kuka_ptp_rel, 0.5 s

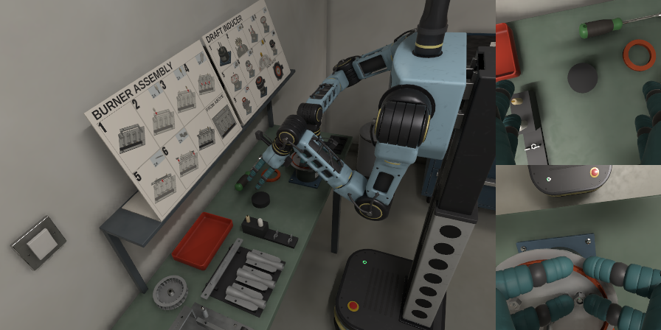R joints 61 19 -87 104 66 -90 2, 344 6 86, -7 1 -100, 12 99 1, 7, tips 19 -11 109, 19 11 109, -19 12 109, -19 -12 109. L joints 2 -6 -3 134 0 -107 78, 447 186 185, 48 -12 -87, -25 -97 0, 112, tips 19 66 131, 19 -66 131, -19 -66 131, -19 66 132. Torso joints 782. Base. Camera 49 920 876, 42 -66 -62, -89 -44 -13

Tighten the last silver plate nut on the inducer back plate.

R: PTP_REL {A1 -0.11, A2 -0.23, A3 0.22, A4 -0.34, A5 0.28, A6 -0.55, A7 -0.11}
R: GRIP(5.3)
R: SET_thumb({thumb_x 0.0, thumb_y 2.2, thumb_z 0.3})
R: SET_index({index_x 0.0, index_y -2.6, index_z -0.1})
R: SET_middle({middle_x 0.0, middle_y -2.4, middle_z 0.0})
R: SET_ring({ring_x 0.0, ring_y 2.5, ring_z -0.5})
